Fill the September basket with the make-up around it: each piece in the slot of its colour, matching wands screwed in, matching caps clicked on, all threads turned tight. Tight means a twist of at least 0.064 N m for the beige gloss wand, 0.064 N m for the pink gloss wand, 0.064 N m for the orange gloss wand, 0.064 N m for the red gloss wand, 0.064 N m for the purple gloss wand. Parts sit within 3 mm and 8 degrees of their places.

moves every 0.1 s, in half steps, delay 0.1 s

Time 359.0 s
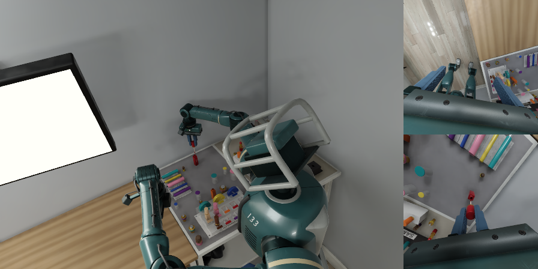C538 R451779577500600499404500527018e511719534 L436722414500600501500499600110e454681341

R494508495
R495508497502500499500
R498512499
R500522500
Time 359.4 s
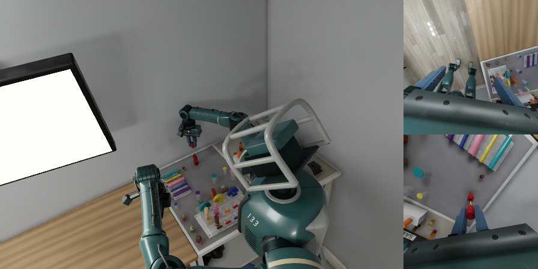C538 R449781577500600500404500526018e511719534 L436722414500600501500499600110e454681341

R500536500
R500548500
R500550500
R502542501
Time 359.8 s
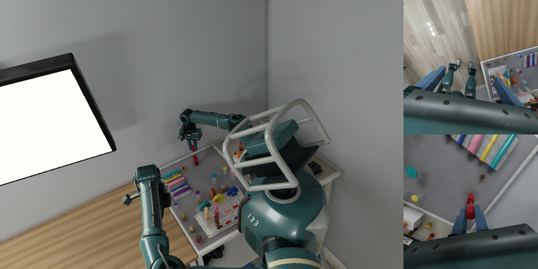C538 R449789577500600500404500527018e509723533 L436722414500600501500499600110e454681340

R500526500
hold
hold
hold
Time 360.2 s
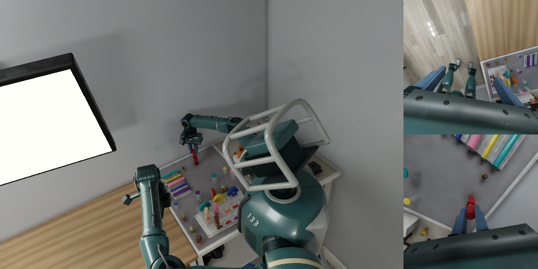C538 R449794577500600500404500526018e508724532 L436722414500600501500499600110e454681340

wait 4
R499502498502500499500
R499506498
R502508499
R502510499
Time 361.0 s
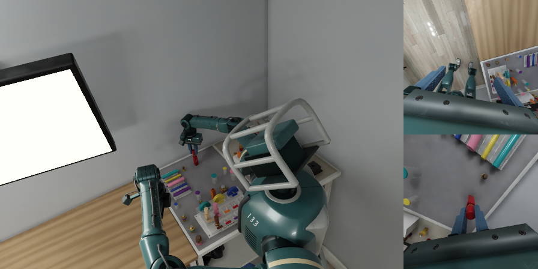C538 R449794576500600501404500526018e508725532 L436722413500600501500499600110e454681340

R500510500
hold
hold
hold
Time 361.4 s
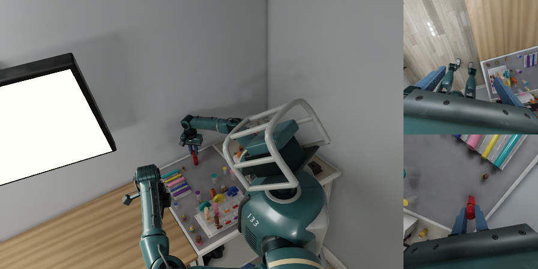C538 R450795576500600501404500526018e508725532 L436722413500600501500499600110e454681340

R500506500500550500500
R500508500500600500500
R500508500500620500500
R500508500500622500500
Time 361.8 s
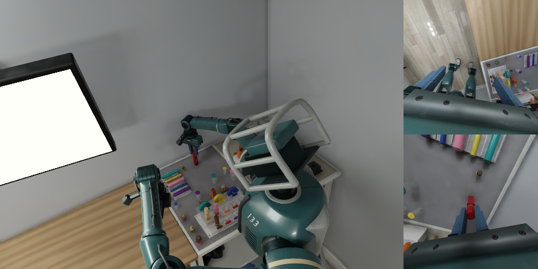C538 R450795576500600501418500558018e508725532 L436722413500600501500499600110e454681341

R500508500500622500500
R500508500500622500500e498498501
R500508500500624500500
R500508500500624500500
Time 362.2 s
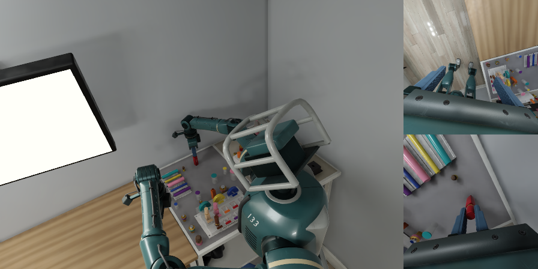C538 R450796576500600501504499600018e508725532 L436722413500600501500499600110e454680340

R500508500500622500500
R500508500500622500500
R500508500500624500500
R500508500500624500500
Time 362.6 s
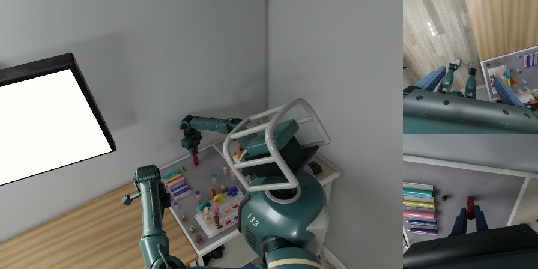C538 R450796576501600501580499560018e508726532 L436722413500600501500499600110e454680340

R500508500500624500500
R501508502500624500500
R501508502500624500500e498498501
R500508500500624500500
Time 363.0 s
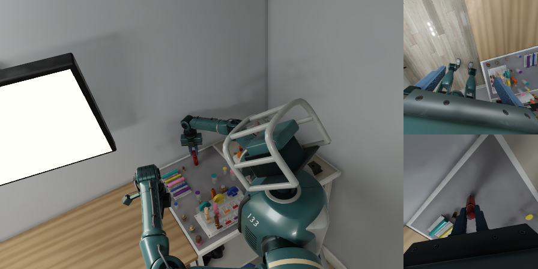C538 R449796576501600501597500475018e508726532 L436722413500600501500499600110e454681340

R500508500500622500500
R500508500500624500500
R500508500500624500500
R500508500500616500500
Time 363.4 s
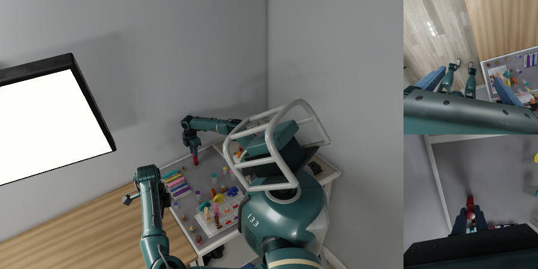C538 R449796576501600501542501409018e508727531 L436722413500600501500499600110e454681341

R500508500500574500500
hold
hold
R500508500500502500500
